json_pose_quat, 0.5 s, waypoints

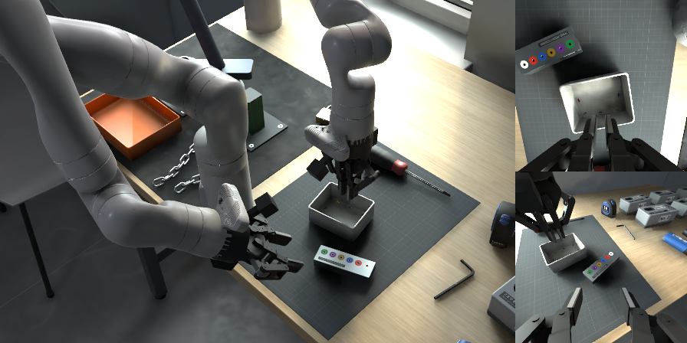R 185 -495 89, 70 31 -64, 41 -91 0, 53. L 287 -323 72, -2 -1 -100, -74 67 1, 12. Camera 286 -1185 981, -13 69 -71, 99 11 -8
{"right": {"position": [0.185, -0.495, 0.089], "rotation": [0.087, -0.887, -0.189, -0.413], "gripper": 0.053}, "left": {"position": [0.287, -0.323, 0.072], "rotation": [0.011, 0.407, -0.913, -0.002], "gripper": 0.012}}

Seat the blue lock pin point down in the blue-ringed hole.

{"left": {"position": [0.288, -0.321, 0.029], "rotation": [0.011, 0.411, -0.912, -0.002]}}
